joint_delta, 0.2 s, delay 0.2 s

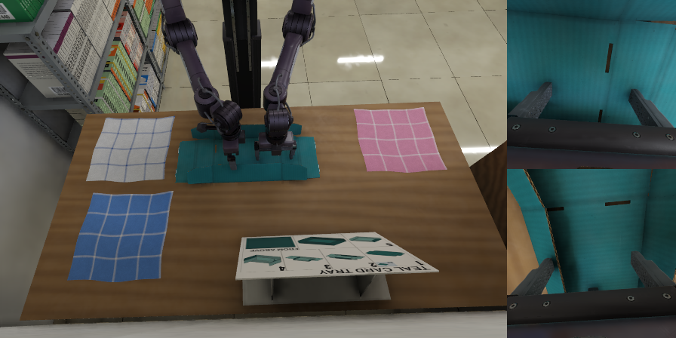R joints 11 -4 -18 77 -30 -90 -40, 456 -50 50, -3 0 -100, -100 2 3, 110. L joints 7 -5 -20 75 22 -83 -3, 462 94 15, 0 0 -100, 2 100 0, 110. Torso joints 876. Base. Camera 964 12 871, -47 0 -88, 5 100 -2

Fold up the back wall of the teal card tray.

R554475532451498475478500 L500495507483500515504500 B500500500
